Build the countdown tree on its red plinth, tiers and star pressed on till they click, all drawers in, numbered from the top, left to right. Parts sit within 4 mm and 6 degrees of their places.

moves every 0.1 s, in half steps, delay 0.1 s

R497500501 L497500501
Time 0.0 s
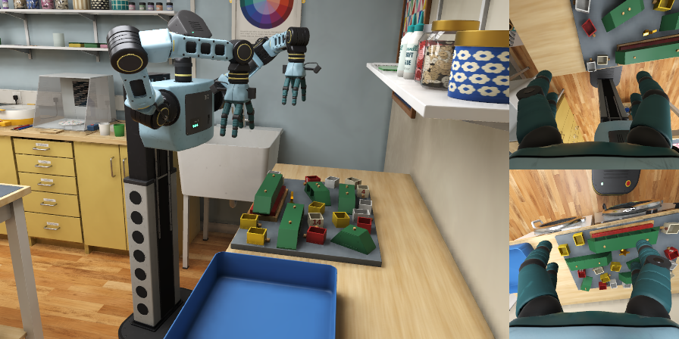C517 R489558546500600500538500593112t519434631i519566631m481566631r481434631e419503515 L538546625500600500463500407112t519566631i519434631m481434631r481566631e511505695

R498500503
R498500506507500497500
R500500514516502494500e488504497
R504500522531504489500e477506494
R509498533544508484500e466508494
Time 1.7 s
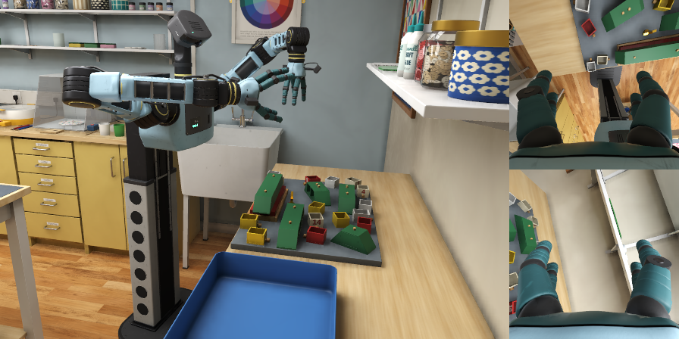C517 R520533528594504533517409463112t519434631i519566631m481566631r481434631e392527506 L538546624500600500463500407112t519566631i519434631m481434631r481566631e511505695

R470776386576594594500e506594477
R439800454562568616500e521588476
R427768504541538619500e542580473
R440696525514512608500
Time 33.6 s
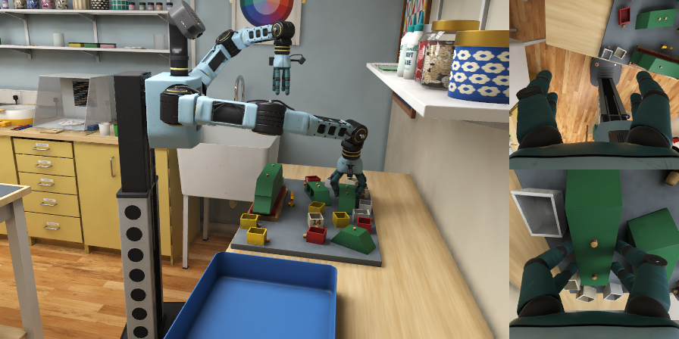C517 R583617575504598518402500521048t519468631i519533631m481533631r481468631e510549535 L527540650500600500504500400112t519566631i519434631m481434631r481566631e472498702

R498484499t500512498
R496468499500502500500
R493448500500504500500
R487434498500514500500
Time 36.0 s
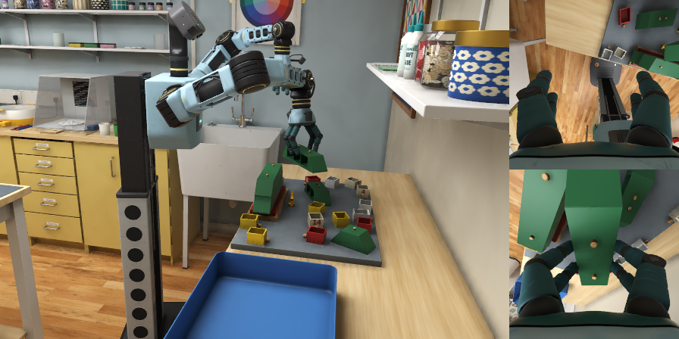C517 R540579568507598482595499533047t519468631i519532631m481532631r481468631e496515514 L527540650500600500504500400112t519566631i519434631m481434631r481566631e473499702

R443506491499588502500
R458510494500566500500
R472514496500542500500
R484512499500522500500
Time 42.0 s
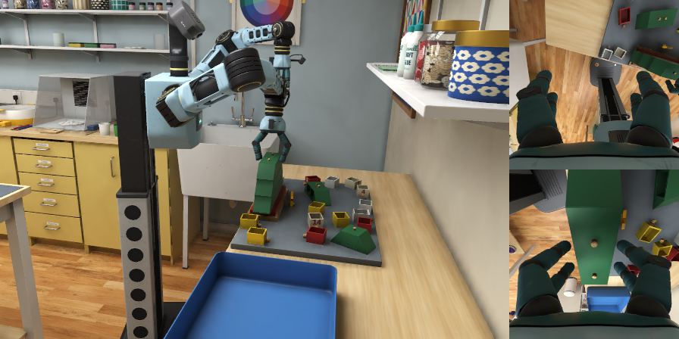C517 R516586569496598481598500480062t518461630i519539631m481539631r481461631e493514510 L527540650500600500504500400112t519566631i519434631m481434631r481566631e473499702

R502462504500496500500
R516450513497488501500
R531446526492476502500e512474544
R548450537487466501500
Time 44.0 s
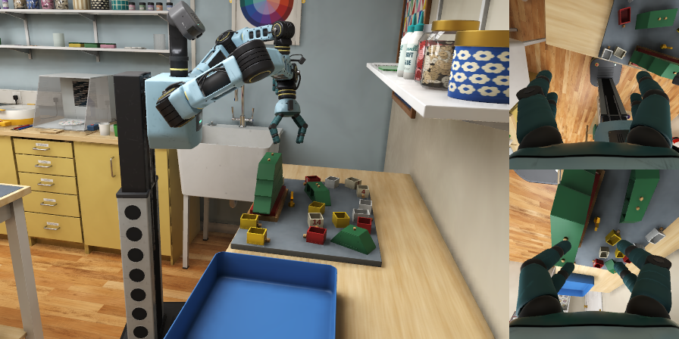C517 R530573579504595469599500514062t518461631i519539631m481539631r481461631e498509526 L527540650500600500504500400112t519566631i519434631m481434631r481566631e473499702

hold
hold
hold
R511504502
R527512503
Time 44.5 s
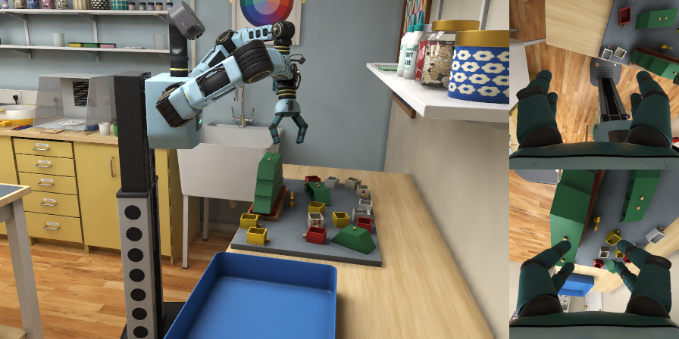C517 R530574579504595469599500514062t518461631i519539631m481539631r481461631e498509526 L527540650500600500504500400112t519566631i519434631m481434631r481566631e473499702

R552530508
R574550511e530532542
R592576513e538546552
R600596512e540558558
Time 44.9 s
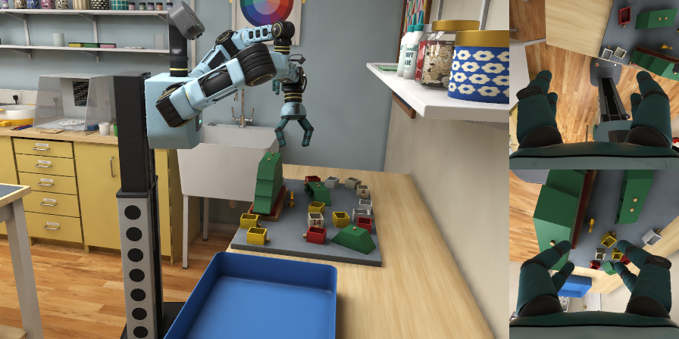C517 R537577580504595469599501513062t518461631i519539631m481539631r481461631e501512529 L527540650500600500504500400112t519566631i519434631m481434631r481566631e473499702

R597612510
R587618507
R568610507
R550596504
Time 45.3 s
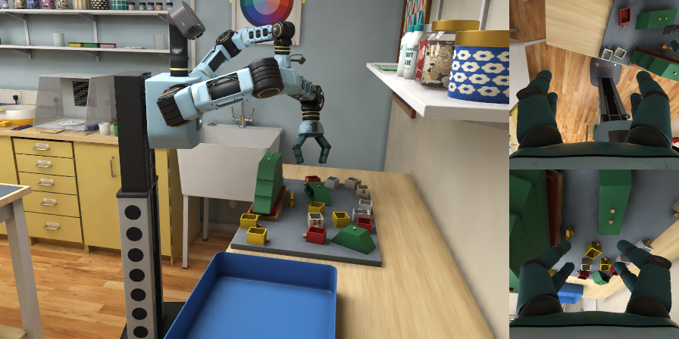C517 R553594582503595469599502513062t518461631i519539631m481539631r481461631e508522539 L527540650500600500504500400112t519566631i519434631m481434631r481566631e473499702

R529572503
R513548502
R504526501
hold
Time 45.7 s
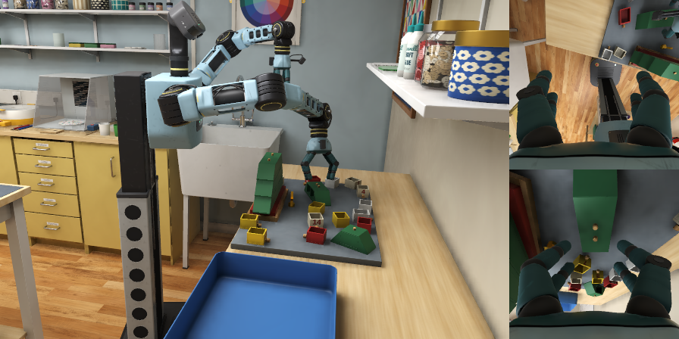C517 R559607583503595469599501513062t518461631i519539631m481539631r481461631e510531544 L527540650500600500504500400112t519566631i519434631m481434631r481566631e472499702

hold
hold
hold
hold
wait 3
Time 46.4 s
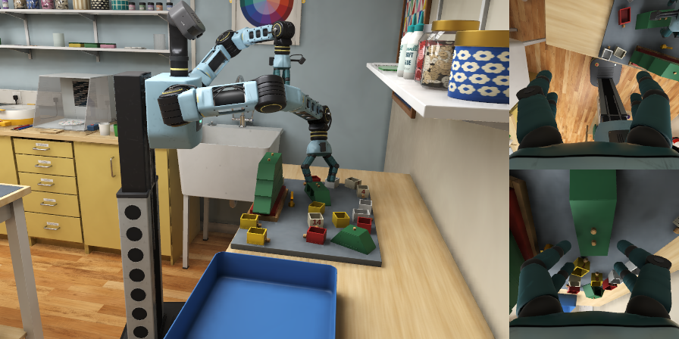C517 R560609583504595469599500514062t518461631i519539631m481539631r481461631e510532544 L527540650500600500504500400112t519566631i519434631m481434631r481566631e472499702

R498508496
R498516496
R498532496e504514512
R497542498
R497542498
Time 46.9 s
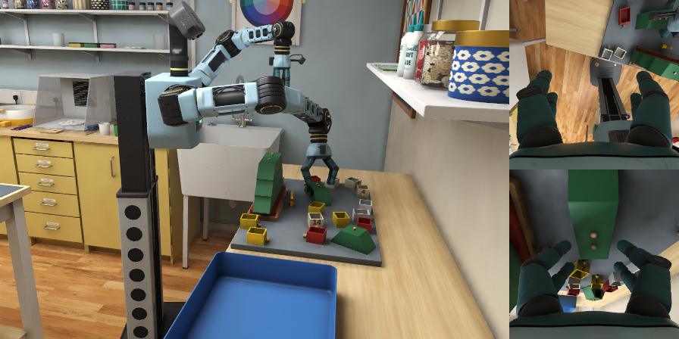C517 R560612583504595469599500514062t518461631i519539631m481539631r481461631e511533544 L527540650500600500504500400112t519566631i519434631m481434631r481566631e472499702

R498534499
R498520499
R498510499
hold
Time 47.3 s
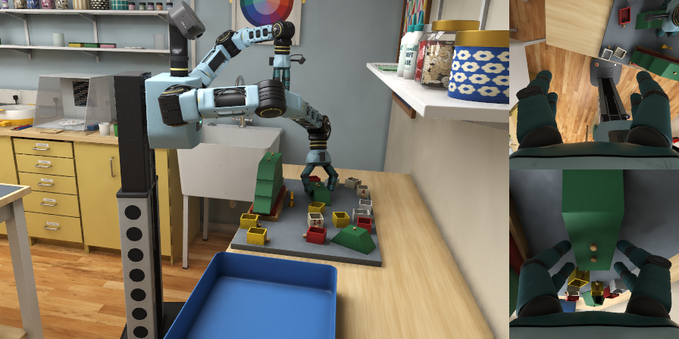C517 R560617583504595469599500514062t518461631i519539631m481539631r481461631e511536545 L527540650500600500504500400112t519566631i519434631m481434631r481566631e472499702

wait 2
Rt500505499i500495500m500495500r500505500
Rt500505499
Rt500505500i500495500m500495500r500505500
Rt500505500i500495500m500495500r500505500
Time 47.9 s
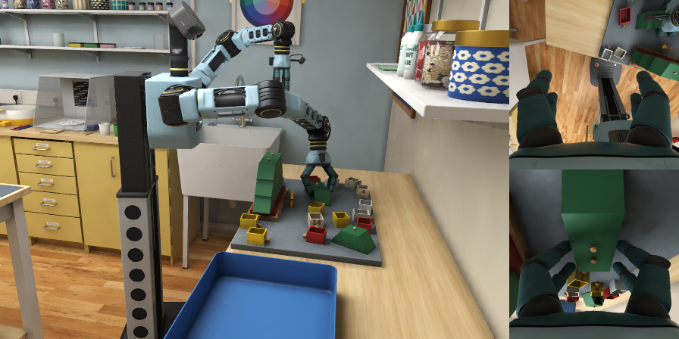C517 R560618583504595469599500514059t518463631i519538631m481537631r481463631e511536545 L527540650500600500504500400112t519566631i519434631m481434631r481566631e472499702

Rt500501500i500499500m500499500r500501500
Rt500504499i500493499m500493499r500507499
Rt500509499i500486498m500485498r500514498
Rt500514498i500479496m500479496r500521496
Rt500513498i500481496
R497490498
R497478498
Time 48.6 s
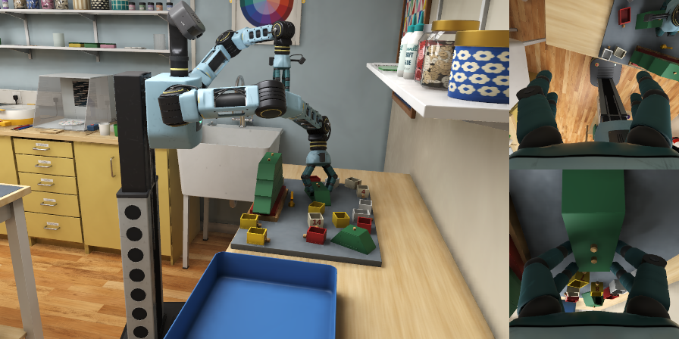C517 R560618583504595469599500514047t518468631i519532631m481532631r481468631e511536545 L527540650500600500504500400112t519566631i519434631m481434631r481566631e472499702

R495458497
R492438494500502500500
R482416488500506500500
R470402477500512500500e484440463
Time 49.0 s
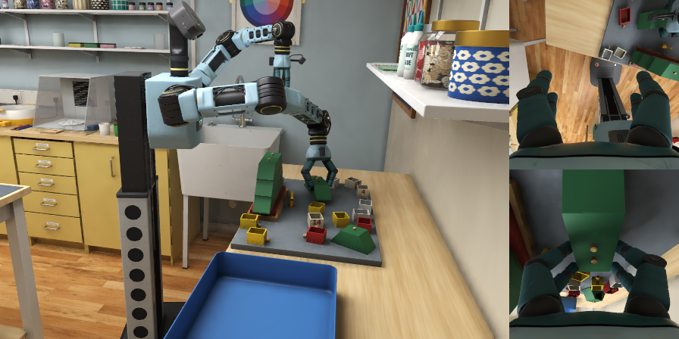C517 R559611582504595469599500513047t518468631i519532631m481532631r481468631e511533544 L527540650500600500504500400112t519566631i519434631m481434631r481566631e472499702

R451390462500520500500
R433386448499526502500
R420382439501530503500
R414384435501532503500e452434417
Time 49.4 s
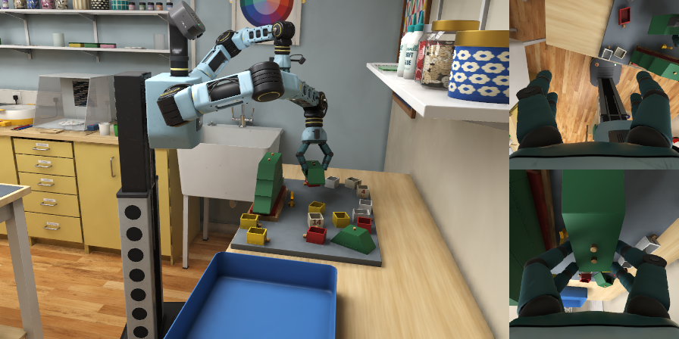C517 R552594577502595469600499503047t518468631i519532631m481532631r481468631e507523535 L527540650500600500504500400112t519566631i519434631m481434631r481566631e472499702

R408388436499532502500
R407396438499530502500
R413416447498526503500
R428440457498520503500
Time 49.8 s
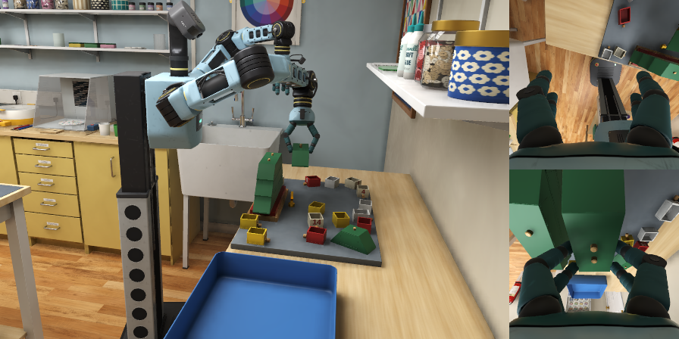C517 R538576567497595470599499487047t518468631i519532631m481532631r481468631e499512521 L527540650500600500504500400112t519566631i519434631m481434631r481566631e472499702

R450466471498514503500
R468486483
hold
hold
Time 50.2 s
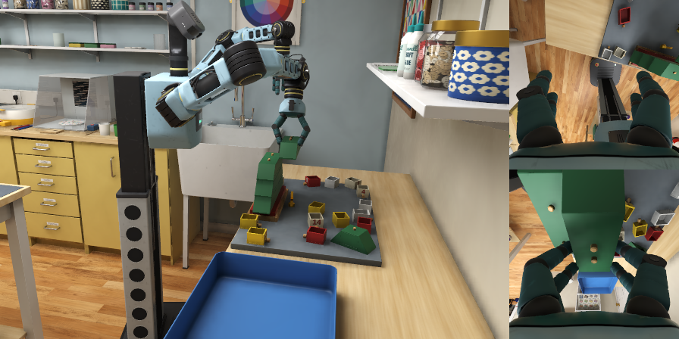C517 R530571562494595470598499479047t518468631i519532631m481532631r481468631e493510514 L527540650500600500504500400112t519566631i519434631m481434631r481566631e473499702

hold
hold
hold
hold
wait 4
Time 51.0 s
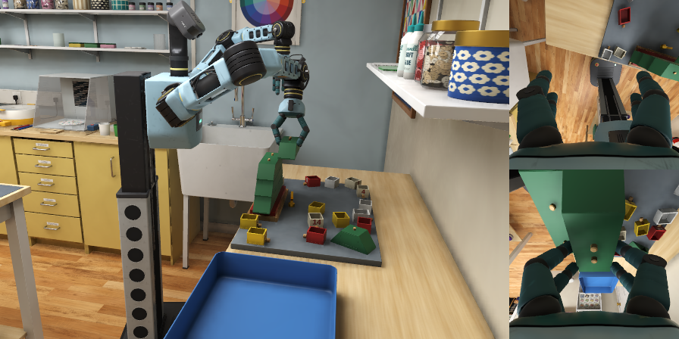C517 R529571562493595469598500479047t518468631i519532631m481532631r481468631e493510514 L527540650500600500504500400112t519566631i519434631m481434631r481566631e473499702

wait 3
R487500501
R476502503
R457502507e488492492
R441504509e487490491
R431506509e485490490
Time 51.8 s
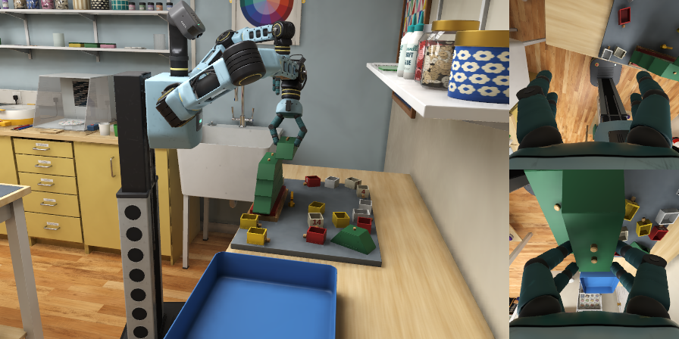C517 R527571562494595469598500479047t518468631i519532631m481532631r481468631e492509513 L527540650500600500504500400112t519566631i519434631m481434631r481566631e473499702

R433508510
R447512508
R463512504
R479514503
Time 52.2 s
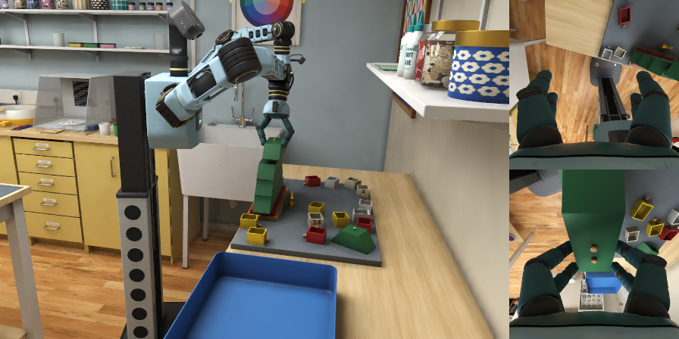C517 R516573564494595469598499479047t518468631i519532631m481532631r481468631e490508511 L527540650500600500504500400112t519566631i519434631m481434631r481566631e473499702

R490512501
R494510501
R497506501
R497504501
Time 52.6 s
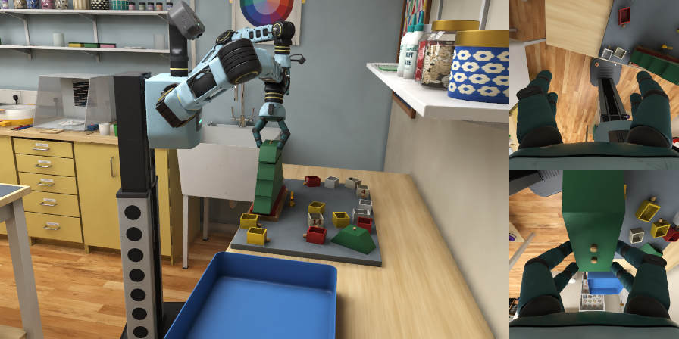C517 R514575564494595469598500479047t518468631i519532631m481532631r481468631e490509511 L527540650500600500504500400112t519566631i519434631m481434631r481566631e473499702

hold
hold
hold
R497500501t500520494i500469490m500468489r500531489
R497504501t500531488i500454478m500454477r500546477
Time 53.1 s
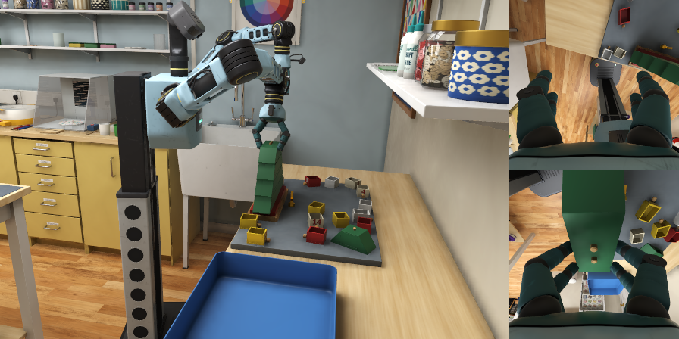C517 R514576564494595469598500479047t518468631i519532631m481532631r481468631e490509511 L527540650500600500504500400112t519566631i519434631m481434631r481566631e473499702

R497508501t500532488i500453477m500453476
R497510501t500531489
R497514501t500530489
R497518501t500529489i500454478m500454477r500544478
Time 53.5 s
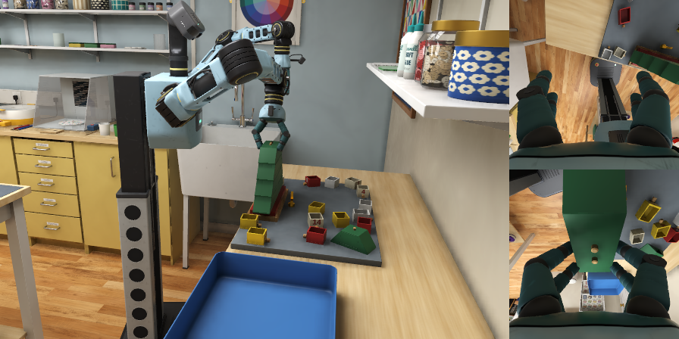C517 R514576564494595469598499479046t518470630i519532631m481532631r481470630e490509511 L527540650500600500504500400112t519566631i519434631m481434631r481566631e473499702

Rt500529490i500455479m500455478r500543479
R497518501
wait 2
R497508501
R497500501
R497496501
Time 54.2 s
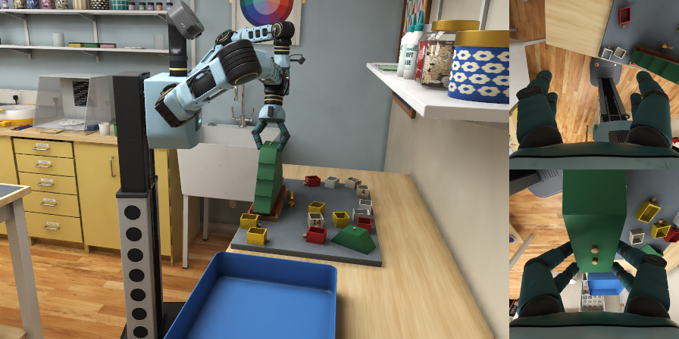C517 R514576564494595469598499479046t518470630i519532631m481532631r481470630e491509511 L527540650500600500504500400112t519566631i519434631m481434631r481566631e473499702

R497494501
hold
hold
hold
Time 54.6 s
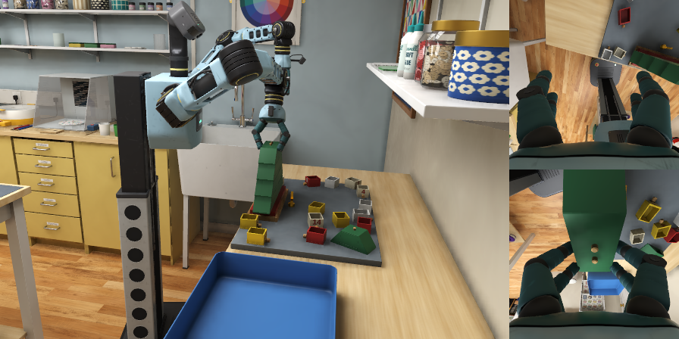C517 R514576564494595469598500479046t518470630i519532631m481532631r481470630e490509511 L527540650500600500504500400112t519566631i519434631m481434631r481566631e473499702

hold
hold
R497498501
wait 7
Rt500521494i500467488m500466488r500532488
Rt500506499i500490498m500490498r500510498
Rt500499500i500501500m500501500r500499500
Rt500497500i500503500m500503500r500497500
Rt500495500i500505500m500505500r500494500
Rt500493500i500506500m500506500r500493500
Rt500494501
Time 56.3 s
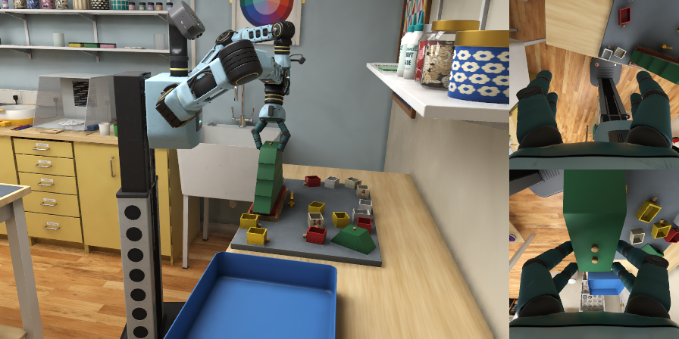C517 R514576564494595469598500479053t518466630i519535631m481535631r481466630e490509511 L527540650500600500504500400112t519566631i519434631m481434631r481566631e473499702

Ri500502500m500502500
R498498499
R498490499
R498476499
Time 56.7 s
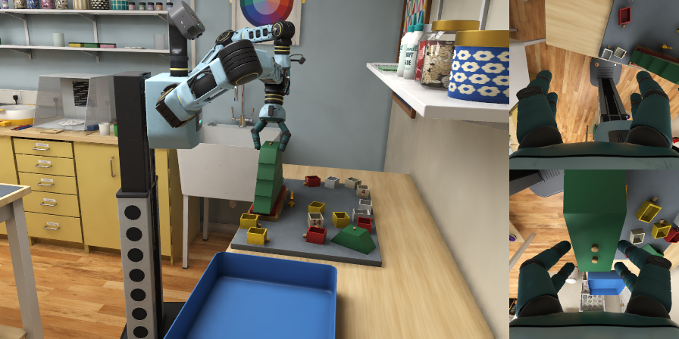C517 R514576564493595469598500479063t518460631i519539631m481539631r481461630e490509511 L527540650500600500504500400112t519566631i519434631m481434631r481566631e473499702

R503460492500496500500
R511448483500490500500
R530448462500480500500
R551458442497468501500
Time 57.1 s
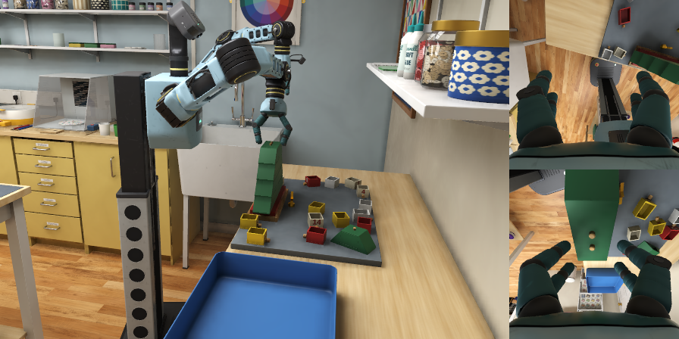C517 R515570563494595469598500482063t518460631i519539631m481539631r481461630e489508510 L527540650500600500504500400112t519566631i519434631m481434631r481566631e473499702

R575480420497458501500
R593504408496450499500e487528462
R606528402496448499500e492534466
R612544404495448497500e497536472
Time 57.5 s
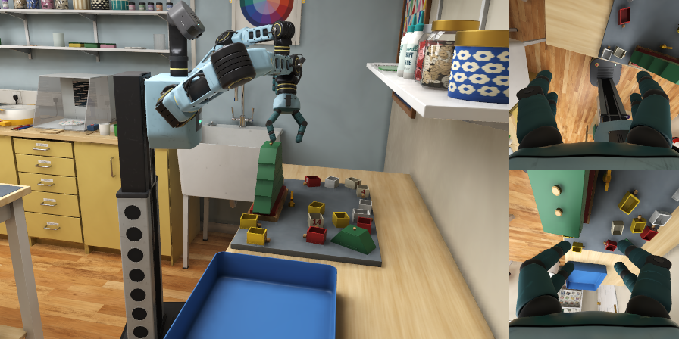C517 R528567551501595469600501505063t518460631i519539631m481539631r481461630e486511504 L527540650500600500504500400112t519566631i519434631m481434631r481566631e473499702

R614556408497450498500e504540479
R615564414497450498500
R614570415497450498500
R614574415498452496500
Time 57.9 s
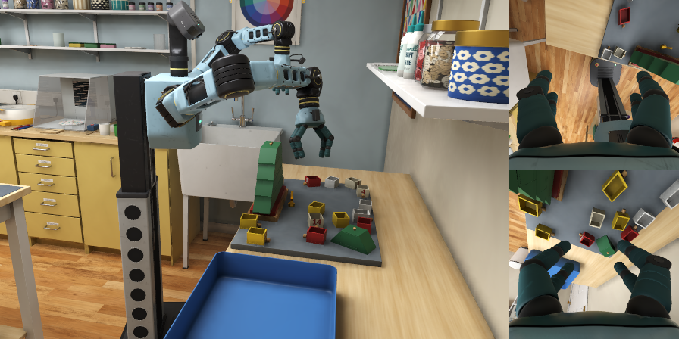C517 R547576536509595469595501532063t518460631i519539631m481539631r481461630e486517500 L527540650500600500504500400112t519566631i519434631m481434631r481566631e473499702

R614574415498452496500
R614574415501454496500e526540508
R613574417499454497500e532540517
R612572416501454498500e537544524
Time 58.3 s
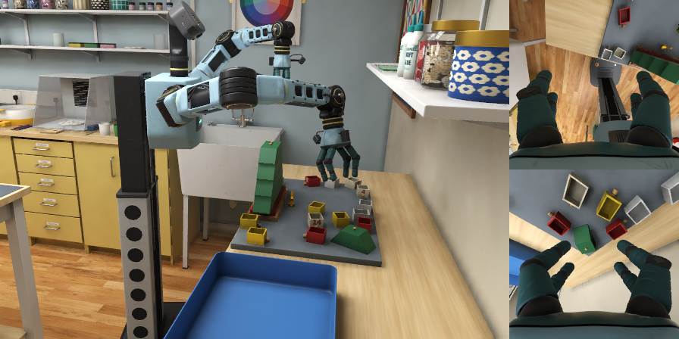C517 R565588523516595473584501555063t518460631i519539631m481539631r481461630e490524500 L527540650500600500504500400112t519566631i519434631m481434631r481566631e472499702

R605564421501458498500e541548532
R594556431502462497500e545550537
R574542446501470496500
R552530462499478497500
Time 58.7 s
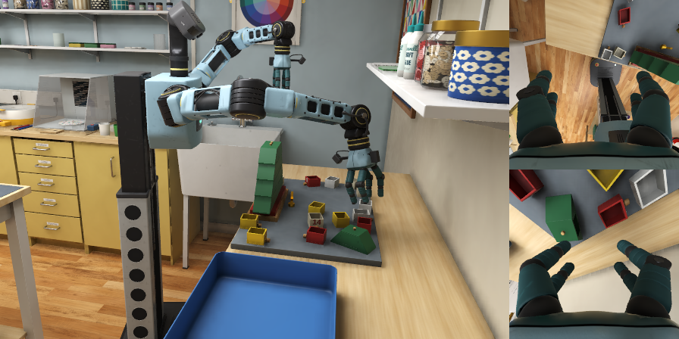C517 R582598511521595479570501572063t518460631i519539631m481539631r481461630e496531505 L527540650500600500504500400112t519566631i519434631m481434631r481566631e472499702

R528516480
R510506492499494497500
hold
hold
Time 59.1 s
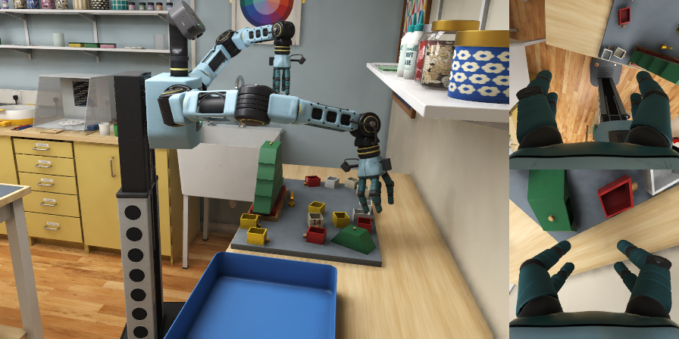C517 R588601507523595480564500577063t518460631i519539631m481539631r481461630e499535508 L527540650500600500504500400112t519566631i519434631m481434631r481566631e472499702

hold
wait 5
R498498503
hold
hold
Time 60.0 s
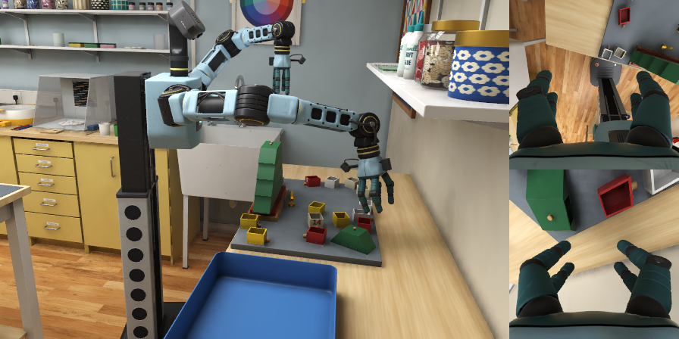C517 R588601507524595480564500577063t518460631i519539631m481539631r481461630e499535508 L527540650500600500504500400112t519566631i519434631m481434631r481566631e472499702

hold
R494498501
R482500495
R465502488
R435508478
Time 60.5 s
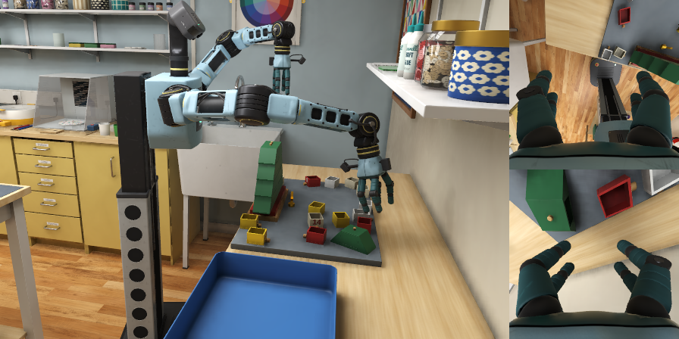C517 R587601507524595480564500577063t518460631i519539631m481539631r481461630e499535507 L527540650500600500504500400112t519566631i519434631m481434631r481566631e472499702

R413514471
R407524469
R417530473
R440532482
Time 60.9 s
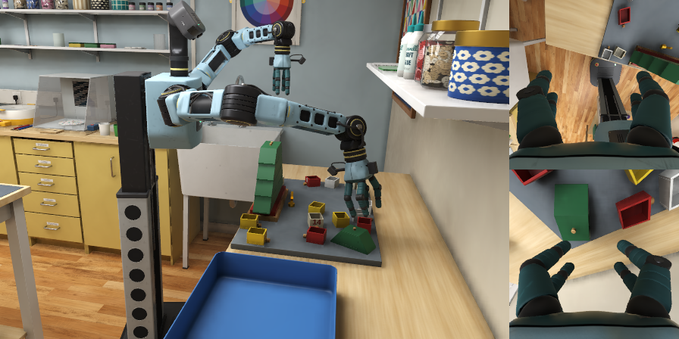C517 R576603503525595480564500577063t518460631i519539631m481539631r481461630e490534497 L527540650500600500504500400112t519566631i519434631m481434631r481566631e472499702

R465528491
R485518497
hold
hold
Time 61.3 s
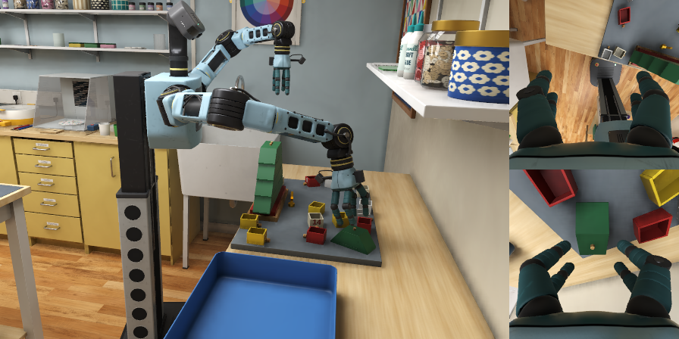C517 R569608501524595480564500577063t518460631i519539631m481539631r481461630e484536492 L527540649500600500504500400112t519566631i519434631m481434631r481566631e473499702

hold
hold
hold
hold
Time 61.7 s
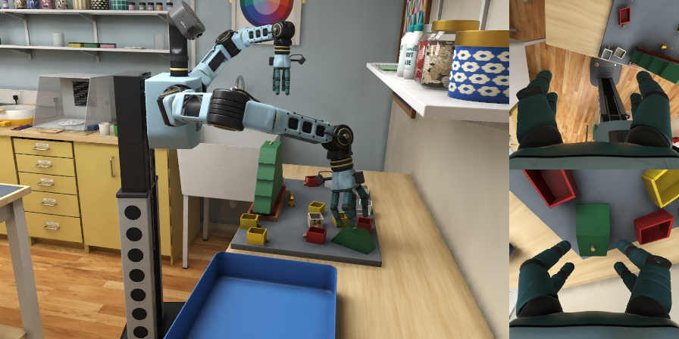C517 R569608501524595480564500577063t518460631i519539631m481539631r481461630e484536492 L527540650500600500504500400112t519566631i519434631m481434631r481566631e473499702

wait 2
R497506501
R496516499
R497532498
R497542498
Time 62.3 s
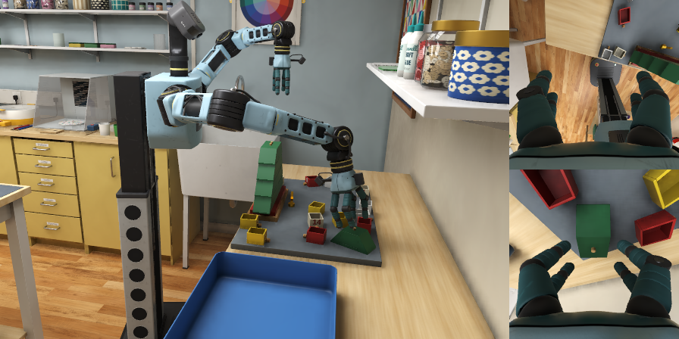C517 R569610500524595480564500577063t518460631i519539631m481539631r481461630e484536492 L527540650500600500504500400112t519566631i519434631m481434631r481566631e473499702

R497542501
R497534501
R498520503500500500500
hold
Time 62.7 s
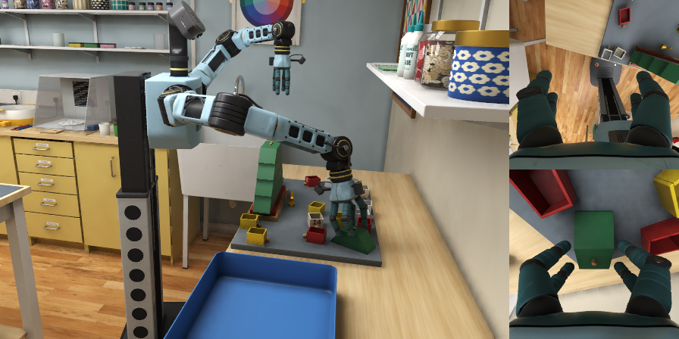C517 R569616500524595480564500577063t518460631i519539631m481539631r481461630e485539492 L527540650500600500504500400112t519566631i519434631m481434631r481566631e473499702

hold
R497498501
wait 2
Rt500505500i500495500m500495500r500506500
hold
Rt500505500i500495500m500495500
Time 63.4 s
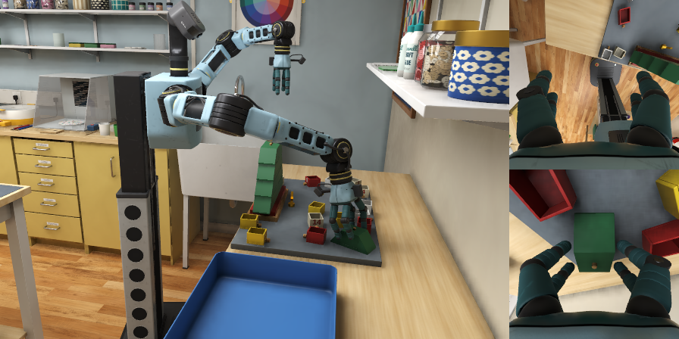C517 R569617500524595480564500577061t518461631i519539631m481539631r481461631e486539492 L527540650500600500504500400112t519566631i519434631m481434631r481566631e473499702

Rt500505500i500495500m500495500r500505500
Rt500501500i500499500m500499500r500501500
Rt500504500i500493500m500493500r500507500
Rt500509499i500486498m500486498r500514498
Rt500514497i500479495m500479495r500521495
R497494501
R497486501
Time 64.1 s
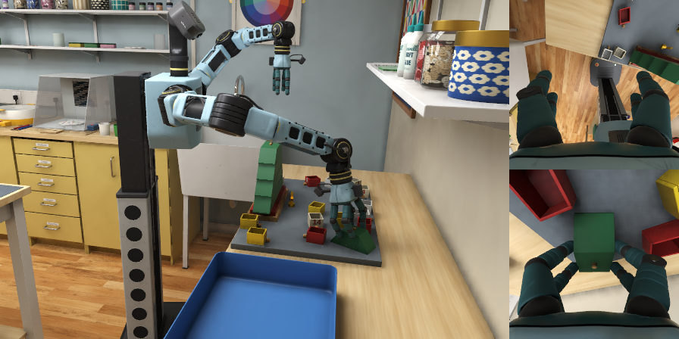C517 R569617500524595480564500577048t518468631i519532631m481532631r481468631e486539492 L527540650500600500504500400112t519566631i519434631m481434631r481566631e473499702

R498468503t500511498i500481496r500519496
R496450507500498500500
R489432517500488500500
R480418530500474500500
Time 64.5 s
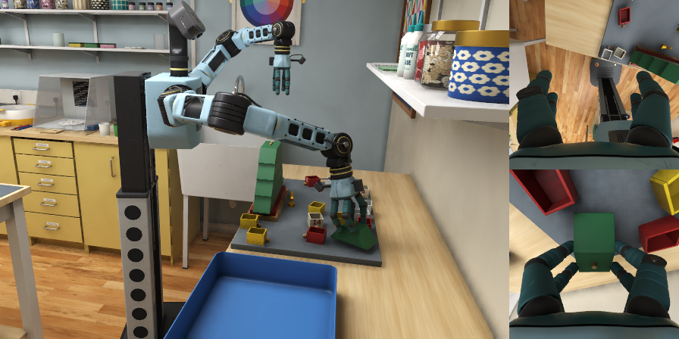C517 R569612500524595480564500577047t518468631i519532631m481532631r481468631e485538492 L527540649500600500504500400112t519566631i519434631m481434631r481566631e473499702

R465412549500452500500
R451408573500432500500
R439410591500414500500
R434412603499404502500
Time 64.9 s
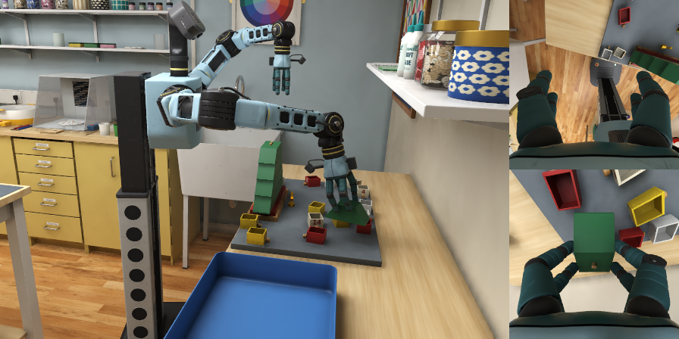C517 R564599509529595487541500591047t518468631i519532631m481532631r481468631e478535488 L527540649500600500504500400112t519566631i519434631m481434631r481566631e473499702

R431414608499396502500e457486481
R428414611499394502500
R427412613502394501500
R427412613501394503500
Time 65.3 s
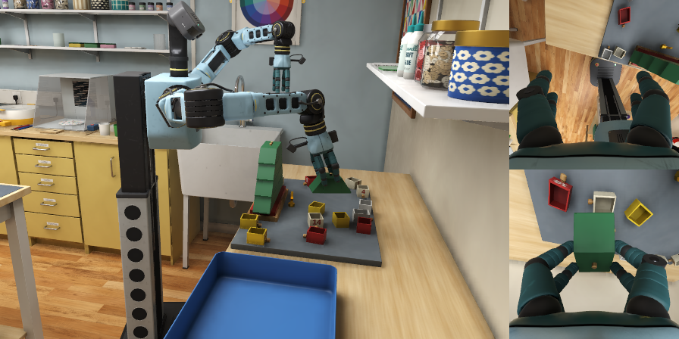C517 R553585526531595503487501599047t518468631i519532631m481532631r481468631e471534484 L527540650500600500504500400112t519566631i519434631m481434631r481566631e473499702

R428412611501394503500
R430414612501392503500
R430416612502394501500
R430418612502394501500e530462523
